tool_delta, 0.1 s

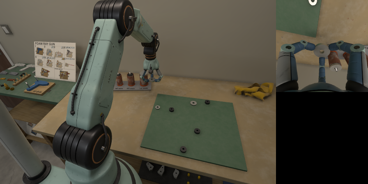R 37 541 788, 1 100 -1, -82 1 58, 40, tips 0 -28 133, 24 14 132, -24 14 132. Base. Camera 664, -6 62 78, 100 9 0

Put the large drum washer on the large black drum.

R492552490499500500486t500503499i497498499m503498499 B500500500
